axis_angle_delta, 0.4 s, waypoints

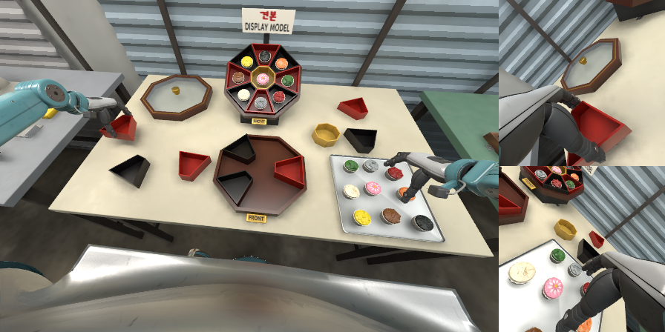R 408 -391 84, 0 1 -100, 100 5 0, 96, tips 15 -11 123, 21 105 124, 4 105 125. L 557 537 64, 0 0 -100, -100 6 0, 87, tips 15 4 125, 21 -98 126, 4 -99 126. Base. Head 6 57. Camera 128 7 527, 54 6 -84, 11 -99 0

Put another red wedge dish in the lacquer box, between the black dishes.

right position: 0.0 0.0 0.0; gripper: 9.6; thumb: 0.0 0.0 0.0; index: 0.0 0.0 0.0; middle: 0.0 0.0 0.0
left position: -1.6 -6.0 3.1; rotation: -0.03 -0.01 -1.00 11.9; gripper: 7.2; thumb: 0.1 -3.3 0.1; index: -0.1 2.1 0.2; middle: 0.0 1.0 0.0
base: 0.0 0.0 0.0
